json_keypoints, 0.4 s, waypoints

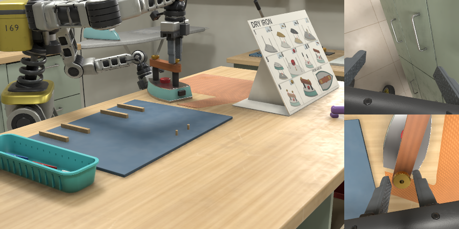R 459 -270 1037, -1 0 -100, 57 82 0, 36. L 445 195 762, 29 -30 -91, 19 -91 36, 110. Base. Camera 229 -1784 1316, 14 95 -29, 99 -15 -2
{"right": {"points": [460.2, -269.7, 1157.1, 443.5, -292.5, 1037.2, 475.5, -246.8, 1037.0]}, "left": {"points": [410.1, 230.4, 870.7, 457.4, 135.2, 785.1, 433.0, 254.0, 738.2]}, "base": [0.0, 0.0, 0.000]}

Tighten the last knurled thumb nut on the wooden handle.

{"right": {"points": [459.1, -270.0, 1157.4, 467.7, -296.2, 1037.3, 450.9, -243.0, 1037.5]}, "left": {"points": [410.1, 230.4, 870.8, 457.5, 135.2, 785.2, 433.0, 254.0, 738.3]}}
